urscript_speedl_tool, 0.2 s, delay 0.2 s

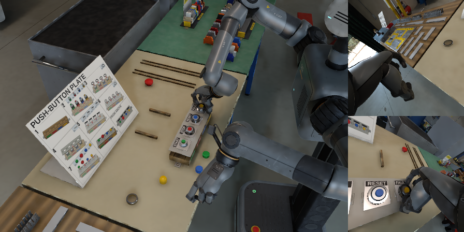R 116 927 983, -2 100 0, -49 -1 87, 18, tips 16 22 108, 26 70 108, 6 44 69, -13 40 61. L 90 841 513, 0 100 -1, 69 1 72, 29, tips 17 -15 108, 27 -77 109, 6 -44 75, -13 -40 67. Base. Camera 991, 0 71 71, 100 0 0

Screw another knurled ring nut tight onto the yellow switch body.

speedl(in_tool([0.001, -0.011, 0.001, 0.03, 0.00, 2.13]), a=5) # right
rq_move(247) # right
set_thumb([0.000, 0.000, 0.000]) # right
set_index([0.000, 0.000, 0.000]) # right
set_middle([0.000, 0.000, -0.009]) # right
set_ring([0.000, 0.005, -0.004]) # right
speedl(in_tool([0.000, 0.000, 0.000, 0.00, 0.00, 0.00]), a=5) # left
rq_move(179) # left
set_thumb([0.000, 0.000, 0.000]) # left
set_index([0.000, 0.000, 0.000]) # left
set_middle([0.000, 0.000, 0.000]) # left
set_ring([0.000, 0.000, 0.000]) # left
set_base([0.000, 0.000, 0.00])
